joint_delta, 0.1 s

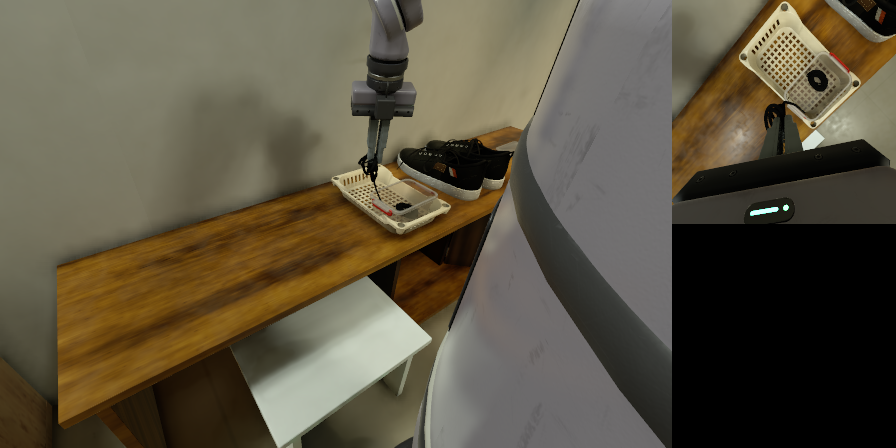R joints 23 74 73 -11 29 7, 560 -229 585, 11 -8 -99, -55 -84 0, 5. Torso joints 29. Camera 99 201 865, 65 -47 -59, -57 -82 3

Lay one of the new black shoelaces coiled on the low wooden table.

R445507493499500506495
